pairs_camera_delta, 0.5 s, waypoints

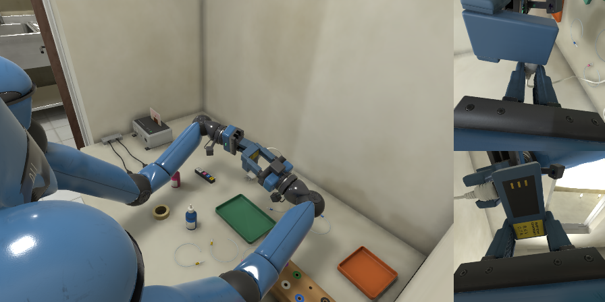R 74 7 844, -68 -62 39, -73 57 -38, 47. L 100 5 914, 84 43 -34, 5 56 83, 18. Base. Camera 721, 4 -82 -57

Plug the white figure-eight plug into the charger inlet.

R: position x=+6 y=-5 z=+3 rotation rx=+1.6 ry=+2.3 rz=-0.2 grip=-10 | L: position x=-7 y=+7 z=-5 rotation rx=-0.3 ry=+0.9 rz=+1.2 grip=-18 | base forward=+0 left=+0 turn_left=+0.0
